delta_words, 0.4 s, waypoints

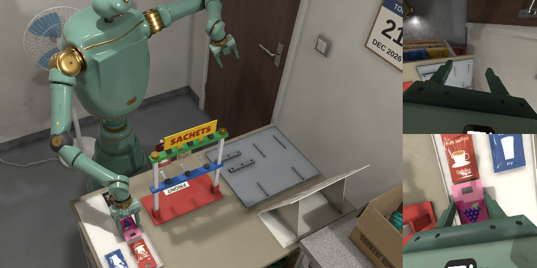R -196 1509 961, 18 93 -31, -86 0 -50, 66. L 208 1157 1681, 40 90 14, 85 -43 31, 77. Base. Camera 1543, 5 70 71, 100 -7 0

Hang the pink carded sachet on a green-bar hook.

R left 1 up 35 tipaway 0 close 3 L right 0 B500500500
